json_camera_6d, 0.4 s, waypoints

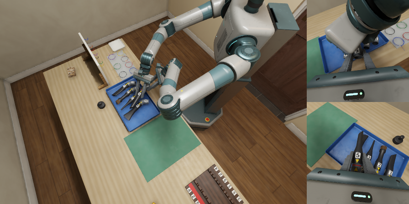R -99 -49 1002, -23 83 50, -89 -39 25, 36. L -37 -112 1025, -66 44 60, -21 -88 42, 36. Camera 995, -1 -43 -90
{"right": {"position": [-0.099, -0.049, 1.002], "rotation": [-0.403, 0.388, -0.829, -0.886, -0.393, 0.246], "gripper": 0.036}, "left": {"position": [-0.037, -0.112, 1.025], "rotation": [-0.717, -0.151, -0.680, -0.209, -0.884, 0.417], "gripper": 0.036}}

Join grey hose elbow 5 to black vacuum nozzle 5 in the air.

{"right": {"position": [-0.092, -0.060, 1.006], "rotation": [-0.408, 0.398, -0.822, -0.886, -0.391, 0.250], "gripper": 0.026}, "left": {"position": [-0.044, -0.099, 1.021], "rotation": [-0.714, -0.147, -0.685, -0.221, -0.880, 0.420], "gripper": 0.027}}
